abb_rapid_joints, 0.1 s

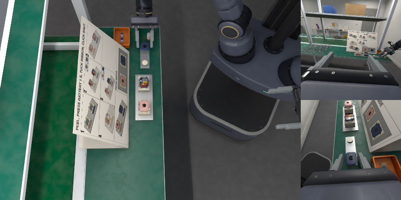R joints 87 13 9 108 42 63 45, 264 -500 30, 62 34 -71, 48 -88 0, 48. L joints -8 -3 -6 139 101 50 35, 378 44 238, 52 -85 -7, -85 -52 -2, 110. Torso joints 344. Base. Camera 827 -190 1134, -30 -15 -94, -46 89 1
T_ROB_R: MoveAbsJ [86.6,12.9,8.7,108.2,42.2,62.7,45.0], vmax, fine, tool0;
T_ROB_R: g_MoveTo 47.5;
T_ROB_L: MoveAbsJ [-7.6,-2.8,-5.5,138.6,100.9,50.0,34.8], vmax, fine, tool0;
T_ROB_L: g_MoveTo 110.0;
Set_torso [343.7];
Set_base [0.0,0.0,0.0];

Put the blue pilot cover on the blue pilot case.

T_ROB_R: g_MoveTo 30.5;
